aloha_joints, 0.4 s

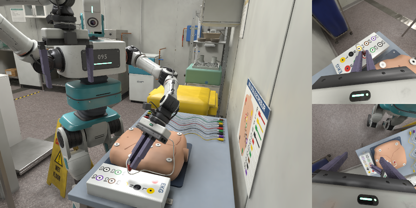R joints -22 136 48 107 135 -90 46, 370 -240 373, 0 0 -100, 0 100 0, 128. L joints 74 7 -84 55 109 -54 125, 563 -129 96, 1 -69 -72, -100 -1 0, 14. Torso joints 378. Base. Camera 1048 -482 538, -68 65 -34, 68 73 3
[1.292, 0.121, -1.471, 0.963, 1.911, -0.935, 2.186, 0.11, -0.385, 2.380, 0.831, 1.874, 2.354, -1.579, 0.800, 1.00, 0.378, 0.000, 0.000, 0.000]

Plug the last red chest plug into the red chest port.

[1.277, 0.115, -1.470, 0.947, 1.907, -0.931, 2.170, 0.00, -0.385, 2.380, 0.831, 1.874, 2.354, -1.579, 0.800, 1.00, 0.378, 0.000, 0.000, 0.000]
